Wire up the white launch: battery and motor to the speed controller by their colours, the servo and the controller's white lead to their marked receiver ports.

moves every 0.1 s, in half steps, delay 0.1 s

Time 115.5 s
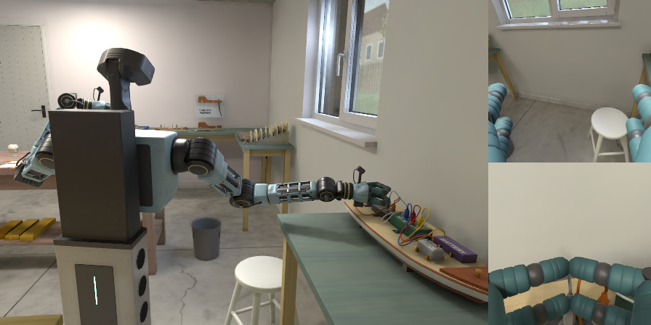C512 R627583514599502483483498401000t519493609i519506609m481507609r481493609e499592538 L372525602588523542540510409112t519566631i519434631m481434631r481566631e300578548

R504514499
R504516500r500503498
R504518500
hold
hold
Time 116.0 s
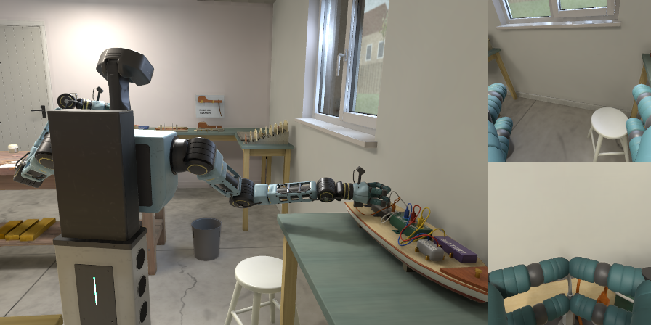C512 R627583514599501483483499401000t519493609i519506609m481507609r481493609e499592538 L372525602588523542540510409112t519566631i519434631m481434631r481566631e300578548

hold
R506518501
hold
R508520503t500502499
R508522503
hold
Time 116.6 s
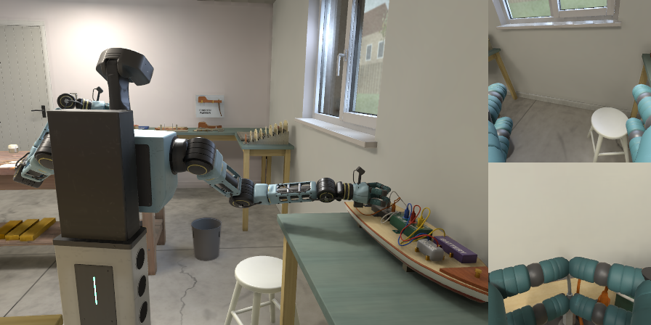C512 R627584514599501483483499401000t519493609i519506609m481507609r481493610e500592538 L372525602588523542540510409112t519566631i519434631m481434631r481566631e300578548

R508524501
R508526501
R510528501t500501499
hold
hold
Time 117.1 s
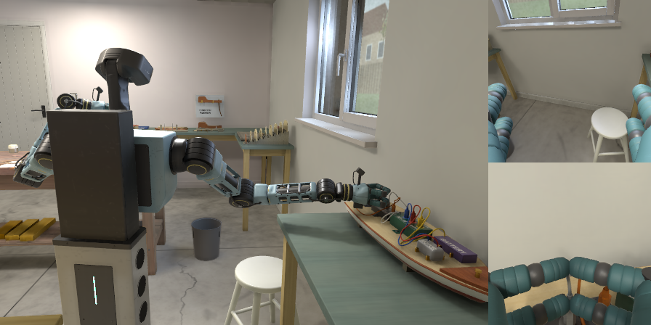C512 R627584514599501483483499401000t519494608i519506609m481507609r481493609e500592538 L372525602588523542540510409112t519566631i519434631m481434631r481566631e300578548

hold
hold
R506508501500500500500
R502496500i500499499
R500490498
R498486498
